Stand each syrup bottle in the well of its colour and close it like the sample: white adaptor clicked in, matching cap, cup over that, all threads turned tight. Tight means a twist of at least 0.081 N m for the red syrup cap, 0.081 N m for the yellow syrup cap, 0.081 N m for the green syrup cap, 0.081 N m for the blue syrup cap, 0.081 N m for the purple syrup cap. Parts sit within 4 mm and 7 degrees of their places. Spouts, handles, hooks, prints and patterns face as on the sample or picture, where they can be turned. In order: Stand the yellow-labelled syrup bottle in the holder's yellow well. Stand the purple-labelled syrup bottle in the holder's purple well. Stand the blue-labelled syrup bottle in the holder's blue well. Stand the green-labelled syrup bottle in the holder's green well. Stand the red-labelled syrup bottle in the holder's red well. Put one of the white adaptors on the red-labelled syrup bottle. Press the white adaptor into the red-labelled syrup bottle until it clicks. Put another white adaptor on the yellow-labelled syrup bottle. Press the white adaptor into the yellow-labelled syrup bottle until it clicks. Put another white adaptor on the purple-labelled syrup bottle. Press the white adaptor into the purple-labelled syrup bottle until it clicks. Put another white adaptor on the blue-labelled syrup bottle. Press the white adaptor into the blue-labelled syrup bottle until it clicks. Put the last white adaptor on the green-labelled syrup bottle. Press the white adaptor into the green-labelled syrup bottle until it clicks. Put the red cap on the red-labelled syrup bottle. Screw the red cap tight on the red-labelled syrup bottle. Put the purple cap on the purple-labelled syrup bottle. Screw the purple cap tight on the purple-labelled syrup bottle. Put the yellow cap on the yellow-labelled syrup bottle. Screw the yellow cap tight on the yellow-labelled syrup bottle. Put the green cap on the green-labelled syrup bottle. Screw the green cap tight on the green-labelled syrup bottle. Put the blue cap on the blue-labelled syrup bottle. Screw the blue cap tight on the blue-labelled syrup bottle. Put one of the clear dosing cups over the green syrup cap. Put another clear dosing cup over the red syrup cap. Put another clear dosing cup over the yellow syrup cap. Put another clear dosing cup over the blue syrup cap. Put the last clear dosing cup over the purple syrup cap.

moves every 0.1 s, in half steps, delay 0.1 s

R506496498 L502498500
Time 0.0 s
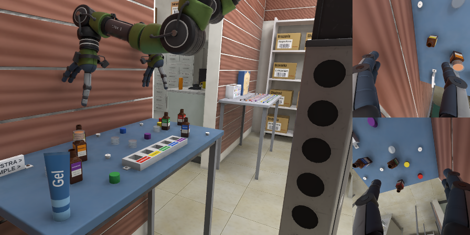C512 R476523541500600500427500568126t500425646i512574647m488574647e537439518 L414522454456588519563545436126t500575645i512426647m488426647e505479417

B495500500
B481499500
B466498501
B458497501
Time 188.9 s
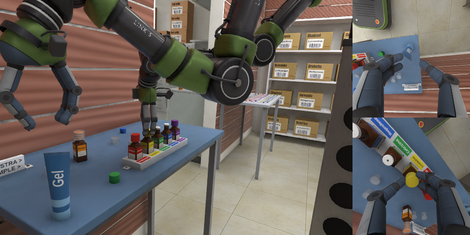C512 R478550435501600494525494403019t500481645i512518646m488518646e564485451 L446522348505600505432507427034t500526646i512475647m488475647e527506383

R504498500502594500500t500501500i500499500m500499500
R504498502502554500500t500499500i500501500m500501500
Rt500498500i500502500m500502500
R504498502500504500500t500497500i500503500m500503500
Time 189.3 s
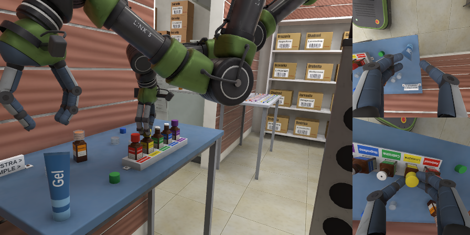C512 R478550435498600495475494403021t500480645i512518646m488518647e555475448 L445522348505600505432507427034t500526646i512475647m488475647e527506383

R502498500498468500500t500496500i500504500m500504500
R502498500498424500500
R502498500500390500500m500503500
R502498500502376500500
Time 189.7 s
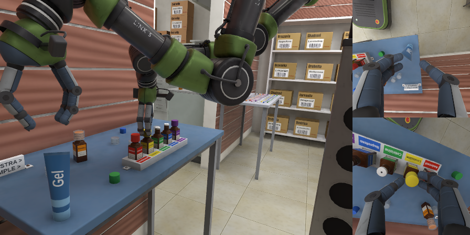C512 R478550435500600493499493400028t500477645i512522646m488522647e557477449 L445522348505600505432507427034t500526646i512475647m488475647e527506383

R500498500502372502500t500499500i500501500
R500498500500372502500
R500498500500372502500
R502498500500374502500
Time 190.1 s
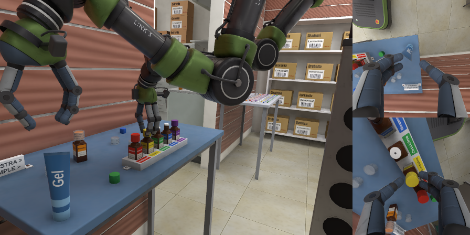C512 R478550435505600495568493427030t500476645i512523646m488523647e568488452 L446522348505600505432507427034t500526646i512475647m488475647e527506383

R502498500500372502500
R502498498500376502500t500502500i500498500m500497500
R500498500502406502500t500505500i500496500m500495500
R500498500500446502500m500495500
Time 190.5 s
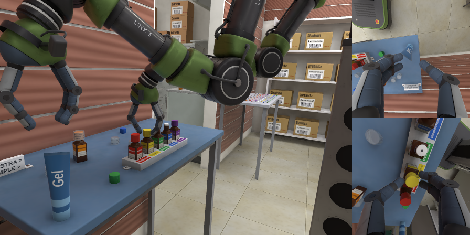C512 R478550434507600499599493492029t500476645i512523646m488522647e575494457 L446522348505600505432507427034t500526646i512475647m488475647e527506383

R502498500500478502500t500502500i500499500m500498500
R504498500500496502500t500510496i500492497m500491497
R504498502500534500500t500518492i500485495m500485494
R504500502500576500500t500520491i500484494m500484494
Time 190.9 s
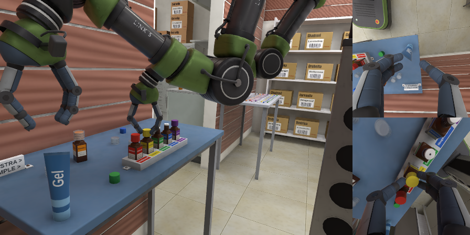C512 R478550434505600500600495507019t500482644i512519646m488518646e576494459 L446522348505600505432507427034t500526646i512475647m488475647e527506383

R502498502500610500500t500516493i500487496m500487495
R502498502500624500500m500486495
R502498502500628500500t500515494
R504498502502628500500
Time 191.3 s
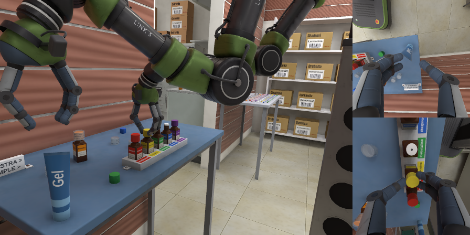C512 R478551435506600496585493448017t500483644i512518646m488517646e573492455 L446522348505600505432507427034t500526646i512475647m488475647e527506383

R504498502502628500500
R504498502502628500500
R504498502502628500500
R504496500502624500500t500512495i500489496m500489496
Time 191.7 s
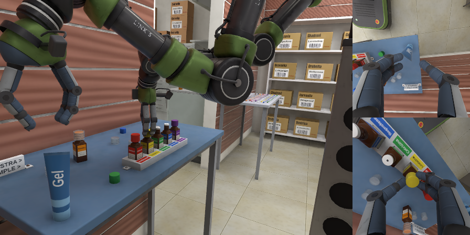C512 R478551435502600494525493403017t500483644i512518646m488517646e564484451 L446522348505600505432507427034t500526646i512475647m488475647e527506383

R504496502502594500500t500505499i500495499m500495499
R504496502502554500500t500499500i500501500m500501500
R504498502500522500500t500498500i500502500m500502500
Rt500497500i500503500m500503500
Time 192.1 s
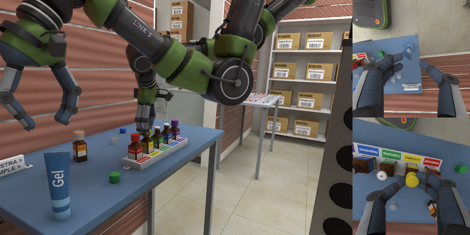C512 R478551435499600495475495403020t500481644i512519646m488518646e555474448 L445522348505600505432507427034t500526646i512475647m488475647e527506383

R504498500
Rt500499500i500502500
hold
R502498500500498500500
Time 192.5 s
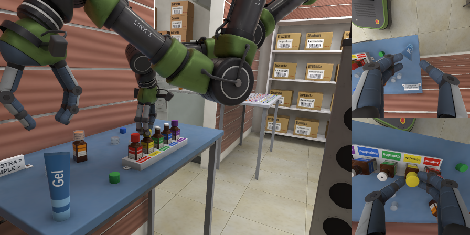C512 R478551435499600494473494404024t500479644i512521646m488520646e554473448 L446522348505600505432507427034t500526646i512475647m488475647e527506383

R502498500500468500500m500501500
R502498498500428502500t500498500i500501500m500502500
R502498498500394502500t500497501
R502498500500378502500t500497501i500502500m500502500
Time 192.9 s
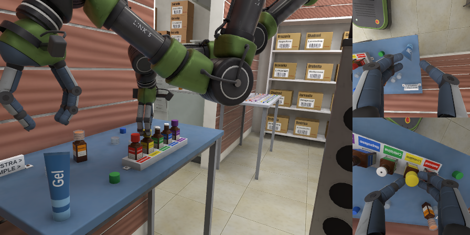C512 R478551435500600494489494401025t500479644i512522646m488521646e557476449 L445522348505600505432507427034t500526646i512475647m488475647e527506383

R502498500502374500500
R502498500502372500500t500498501i500501501
R502498500500372502500
R502498500500372502500
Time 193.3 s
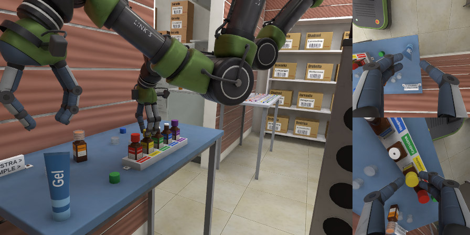C512 R478551435504600495559493419030t500476645i512523646m488523646e567487452 L446522348505600505432507427034t500526646i512475647m488475647e527506383

R502498500500372502500
R502498500500374502500t500502500i500498500m500499500
R500498500500402502500t500505500i500494500m500496500
R500498500500442504500t500505500
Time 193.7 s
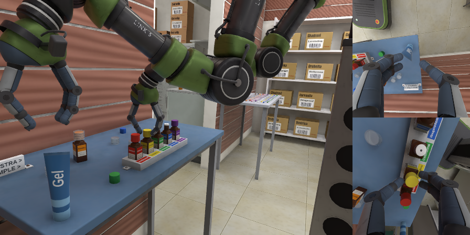C512 R478551434507600499599493491030t500476646i512523647m488523646e575493457 L446522348505600505432507427034t500526646i512475647m488475647e527506383

R502498500500476502500t500505500i500495500m500496500
Rt500502499i500498499m500499500
R502498502500530500500t500508497i500494498m500495499
R504500502500572500500t500510496i500492497m500493498
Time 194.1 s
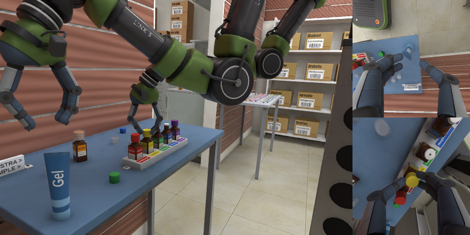C512 R478550434505600500600494508021t500480646i512519647m488519646e576494459 L446522348505600505432507427034t500526646i512475647m488475647e527506383

R504498502500608500500t500508497i500494498m500495498
R504498502500624500500t500508497i500492497m500494498
R502498502500628500500t500510496i500491497m500492497
R502498502502628500500t500511495i500489496m500491496
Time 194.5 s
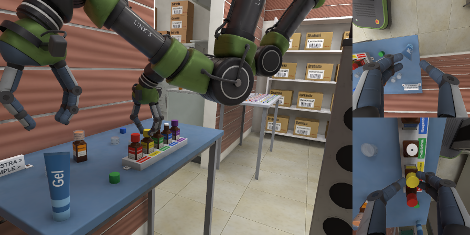C512 R478551435506600496586493449018t500483644i512518646m488518646e573492456 L446522348505600505432507427034t500526646i512475647m488475647e527506383

R502498502502630500500t500513495i500488496m500489496
R504498502502630500500t500515494i500486495m500487496
R504496500502630500500t500519491i500484493m500484494
R504496500502628502500i500486495
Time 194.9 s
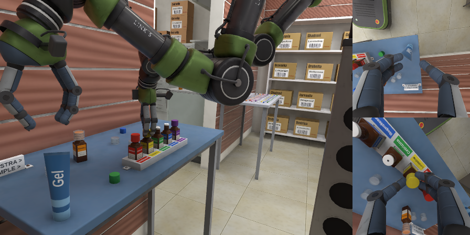C512 R478551435502600494527494404016t500483644i512515645m488519646e564484451 L446522348505600505432507427034t500526646i512475647m488475647e527506383

R502496500502600500500t500518492i500490496
R502498502500558500500i500493498m500479492
R502498502500524500500i500497499m500477491
R502498502
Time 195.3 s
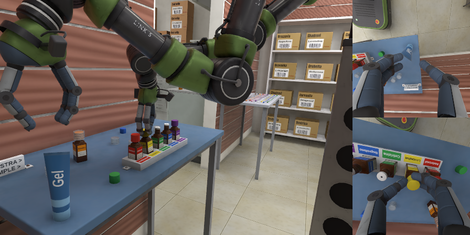C512 R478551435499600495477495403012t500485643i512508643m488521646e555474448 L446522348505600505432507427034t500526646i512475647m488475647e527506383

Rt500514494i500499500
Rt500513495i500500501m500480492
Rt500506498i500499500m500490497
R500498500500500500500t500499500i500500499m500500501
Rt500498500i500502499m500501500 L506492506
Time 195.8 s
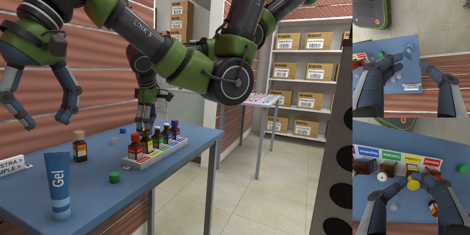C512 R479551435498600495474495404013t500485643i512508644m488522646e555474448 L446522348505600505432507427034t500526646i512475647m488475647e527506383

R500498500t500497500i500503500m500502500 L509484517
Rt500497500i500505500m500503499 L517488539
R500494500t500494501i500512502m500504500 L523504564
R502484502498498500500t500493502i500517503 L533528587
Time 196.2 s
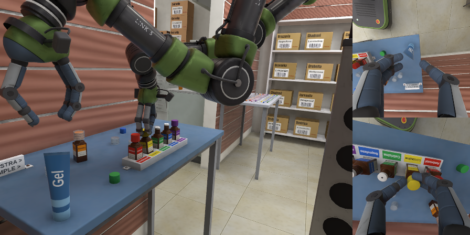C512 R479551435499600496474496404018t500482643i512510643m488525647e554473448 L447521351505600505432507427034t500526646i512475647m488475647e528506384

R504468504498496500500t500494502i500519504m500501500 L538548601
R515460519498494500500t500496501i500516503 L542562610
R529458538498492502500i500504501m500498500 L543568614
R547464564498492502500t500498500i500498500m500498500 L544574610500500502500
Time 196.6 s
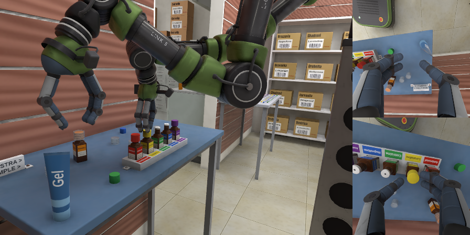C512 R479547436499600495475495403035t500476645i512528647m488527647e556476449 L452528367505600505432507427034t500526646i512475647m488475647e539508389

R562472585498492500500i500495499 L542580606
R573480600500492500500i500496500 L535590591
R576488606500490500500 L530602577
R576490608500492500500 L522604556
